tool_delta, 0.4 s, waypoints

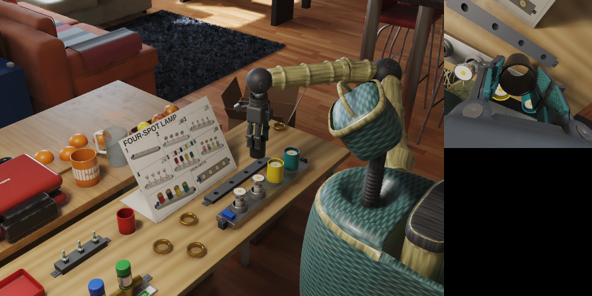R 120 951 1547, 1 100 1, 46 -1 89, 55. Base. Camera 1120, 0 54 84, 100 1 0

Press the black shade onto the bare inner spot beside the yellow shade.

R484378486500501500490
